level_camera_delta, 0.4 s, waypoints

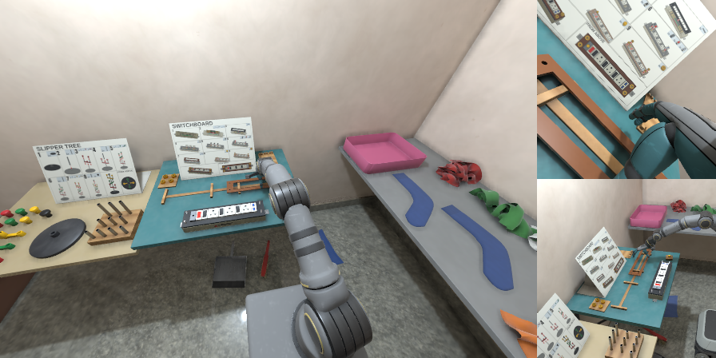R -45 649 673, -1 100 4, -18 -4 98, 81, tips 13 -17 100, 18 95 101, 3 96 102. Base. Head -10 44. Camera 695, 0 69 72, 100 0 0

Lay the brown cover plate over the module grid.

R499513499501500499500t500501501i500499501m500499501
